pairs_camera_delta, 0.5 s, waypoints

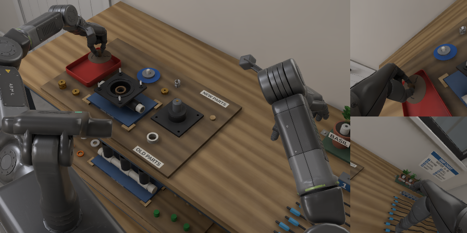R 265 15 995, 0 69 72, 77 -46 44, 96, tips 15 -12 123, 21 106 124, 4 106 125, -13 107 122, -28 104 102. L -272 -232 1568, 0 69 72, -65 55 -53, 1, tips 15 -36 124, 16 -59 125, 7 -45 63, -10 -43 56, -22 -42 51. Base. Camera 1061, 0 -69 -72

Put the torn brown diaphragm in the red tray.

R: position x=+0 y=+0 z=-1 rotation rx=+0.0 ry=-0.1 rz=+0.1 | L: position x=+0 y=+1 z=+3 rotation rx=+0.4 ry=+0.2 rz=+0.1 grip=-1 thumb thumb_x=+1 thumb_y=-6 thumb_z=-2 index index_x=+1 index_y=+6 index_z=-2 middle middle_x=+0 middle_y=+0 middle_z=+1 ring ring_x=+0 ring_y=+0 ring_z=+0 little little_x=+1 little_y=+0 little_z=+1 | base forward=+0 left=+0 turn_left=+0.0
